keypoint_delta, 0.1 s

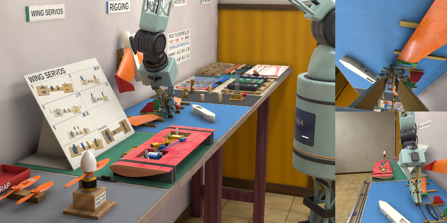R 9 465 1985, 21 82 54, -93 0 36, 3. Base. Camera 504, 0 23 97, 100 0 0

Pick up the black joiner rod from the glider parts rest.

R500496500496500502504500498
